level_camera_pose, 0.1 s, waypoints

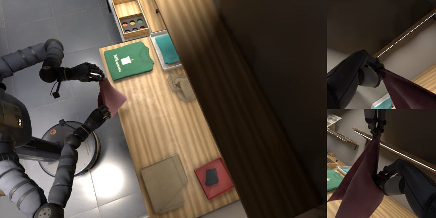R -243 991 316, 35 71 61, 54 -69 49, 0, tips 20 50 120, 23 63 127, 5 55 125, -13 50 122, -27 53 110. L -242 861 431, 71 70 10, -69 72 -9, 0, tips 16 -47 121, 21 -57 125, 3 -56 125, -13 -52 122, -27 -54 109. Base. Camera 2136, 7 95 32, 100 -7 0
R439748329535571561554431549000t500500500i500500500m500500500r500500500l500500500 L439715358571570510431572491000t500500500i500500500m500500500r500500500l500500500 B500500500

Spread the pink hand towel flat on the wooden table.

R440750328535572559555433550000t496500500i497487496m499498499r500506500l500504500 L440715358572569509432572490000t505468480i498522489m501510495
